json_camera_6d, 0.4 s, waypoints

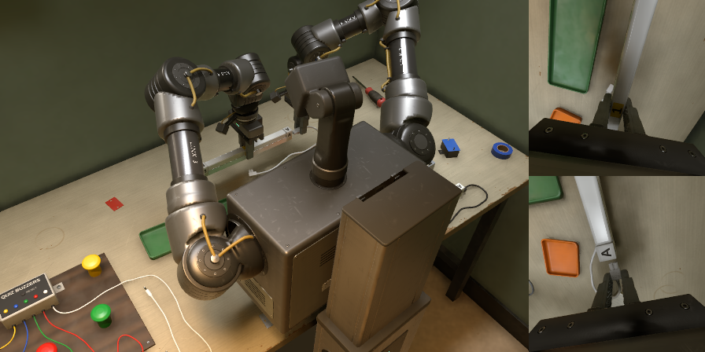R 108 -144 1494, 0 71 70, -55 -58 59, 17. L -50 -70 1419, 0 71 70, -55 -59 60, 22. Base. Camera 1801, 0 -71 -70
{"right": {"position": [0.108, -0.144, 1.494], "rotation": [-0.834, 0.387, -0.394, -0.552, -0.585, 0.594], "gripper": 0.017}, "left": {"position": [-0.050, -0.070, 1.419], "rotation": [-0.837, 0.385, -0.388, -0.547, -0.587, 0.597], "gripper": 0.022}, "base": [0.000, 0.000, 0.000]}

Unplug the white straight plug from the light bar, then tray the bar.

{"right": {"position": [0.075, -0.122, 1.508], "rotation": [-0.831, 0.332, -0.446, -0.552, -0.585, 0.594], "gripper": 0.000}, "left": {"position": [-0.079, -0.044, 1.393], "rotation": [-0.837, 0.386, -0.388, -0.547, -0.587, 0.597], "gripper": 0.001}, "base": [0.000, 0.000, 0.000]}
